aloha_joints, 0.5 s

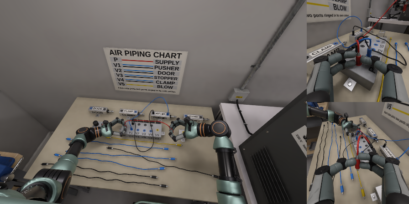R joints 2 0 102 57 -85 20, 478 -42 171, 22 84 -50, 97 -26 0, 3, tips 0 -11 128, 12 8 130, -12 10 130. L joints 14 19 46 107 -71 -26, 547 220 56, 48 -85 -20, -87 -49 -1, 8, tips 0 14 129, 12 -11 130, -12 -12 130. Torso joints 810. Base. Camera 131 8 769, 66 6 -75, 10 -100 0
[0.251, 0.329, 0.808, 1.863, -1.246, -0.449, 0.07, 0.000, 0.014, 0.129, 0.012, -0.011, 0.130, -0.012, -0.012, 0.130, 0.036, -0.001, 1.786, 0.994, -1.480, 0.345, 0.03, 0.000, -0.011, 0.128, 0.012, 0.008, 0.130, -0.012, 0.010, 0.130, 0.810, 0.000, 0.000, 0.000]

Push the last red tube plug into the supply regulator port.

[0.230, 0.335, 0.857, 1.864, -1.236, -0.421, 0.14, 0.000, 0.018, 0.130, 0.012, -0.016, 0.130, -0.012, -0.018, 0.131, 0.033, -0.001, 1.789, 0.994, -1.480, 0.345, 0.00, 0.000, 0.004, 0.118, 0.012, -0.004, 0.122, -0.012, -0.005, 0.121, 0.810, 0.000, 0.000, 0.001]
